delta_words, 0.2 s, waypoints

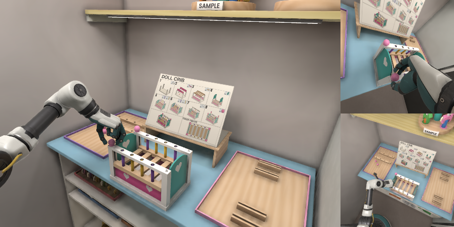R -208 422 696, -1 100 0, 96 1 27, 29, tips 14 24 124, 24 69 126, 6 68 125, -10 42 58, -22 41 52. Base. Camera 601, 1 40 92, 100 -3 0

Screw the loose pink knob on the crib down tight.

R right 1 up 1 away 1 ccw 53 close 1t500500500i500501500m500501500r500499505l501499506 B500500500
